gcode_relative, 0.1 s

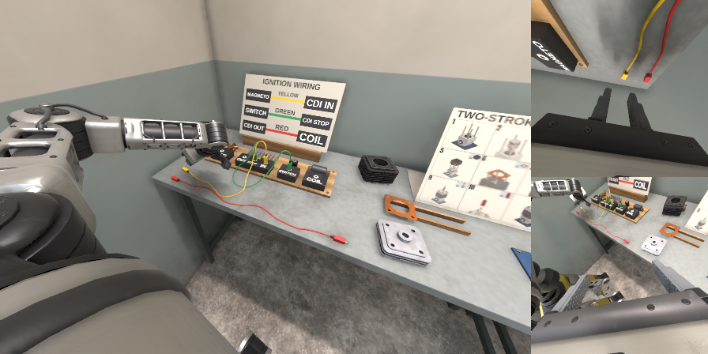R 265 -235 311, 34 69 -64, 88 -48 -5, 110. L 399 566 85, 3 75 -66, -100 1 -3, 30. Base. Head 35 40. Camera 110 48 447, 63 44 -64, 57 -82 0

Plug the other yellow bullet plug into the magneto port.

T2 G91 G1 X-4.2 Y5.7 Z-8.4
